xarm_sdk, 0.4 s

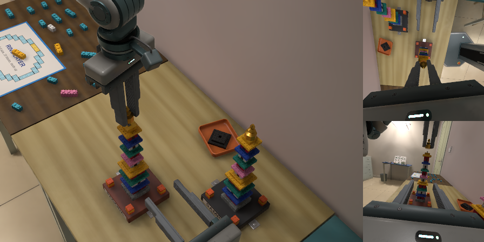R 481 -230 905, 12 99 0, 99 -12 0, 62. L 496 -107 1048, 0 0 -100, -99 -12 0, 23. Camera 170 -571 1674, 47 46 -75, 71 -70 2
right.set_servo_cartesian([480.7, -230.4, 905.4, -56.0, -89.8, -40.8])
right.set_gripper_position(415)
left.set_servo_cartesian([495.9, -106.5, 1048.4, 179.9, 0.0, -82.8])
left.set_gripper_position(152)

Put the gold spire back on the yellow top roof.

right.set_servo_cartesian([480.9, -230.3, 905.3, -57.2, -89.8, -39.5])
left.set_servo_cartesian([497.2, -106.7, 1040.1, 180.3, 0.0, -86.0])
left.set_gripper_position(85)
